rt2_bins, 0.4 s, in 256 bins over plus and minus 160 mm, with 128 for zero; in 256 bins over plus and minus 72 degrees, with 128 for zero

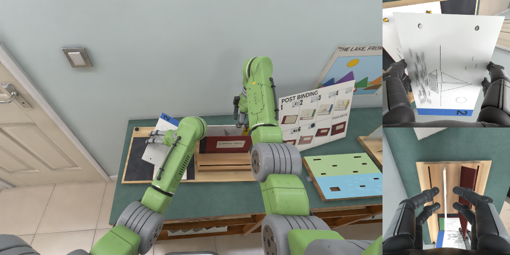R 626 -229 199, 0 0 -100, -100 0 0, 26, tips 18 -21 147, 18 21 146, -18 21 146, -18 -21 147. L 554 98 123, 30 45 -84, 17 84 51, 126, tips 18 80 142, 18 -79 142, -18 -79 142, -18 80 142. Base. Camera 111 -3 793, 63 -1 -78, -2 -100 0

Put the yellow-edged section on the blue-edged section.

0 128 128 128 128 128 128 203 128 128 128 128 128 128 128 128 128 128 128 128 122 123 110 106 141 137 0 128 128 128 128 128 128 128 128 128 128 128 128 128 128 128
